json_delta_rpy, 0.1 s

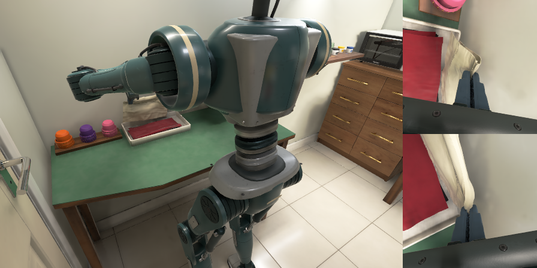R 633 8 897, 48 -1 -88, 88 -4 48, 2. L 635 185 902, 49 -1 -87, 87 -2 49, 3. Base. Camera -394 430 1374, 70 -46 -55, -53 -85 2

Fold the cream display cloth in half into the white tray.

{"right": {"grip": 0.03}, "left": {"grip": 0.03}}
